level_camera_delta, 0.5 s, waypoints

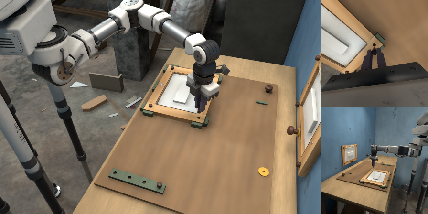R 131 663 720, 0 100 0, 60 0 -80, 14. Base. Camera 1594, -1 68 74, 100 2 0

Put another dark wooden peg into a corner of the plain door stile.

R500511501500500499486 B500500500
